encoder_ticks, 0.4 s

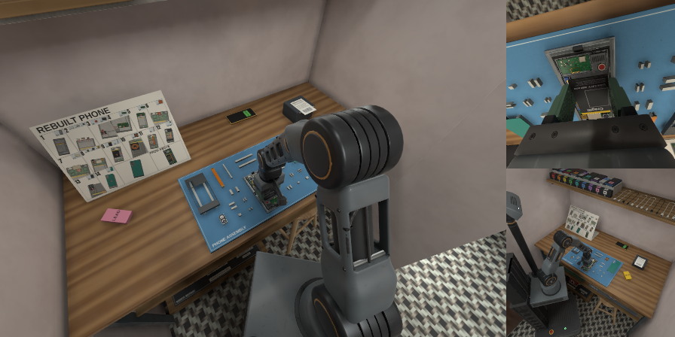R joints -29 28 118 0 33 -12, 406 190 47, 0 0 -100, -65 76 0, 55. Torso joints 526. Base. Head 10 53. Camera 14 179 696, 60 10 -80, 17 -99 0
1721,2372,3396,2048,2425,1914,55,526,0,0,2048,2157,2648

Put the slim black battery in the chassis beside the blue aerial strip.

1718,2379,3397,2044,2412,1919,49,526,0,0,2048,2157,2648
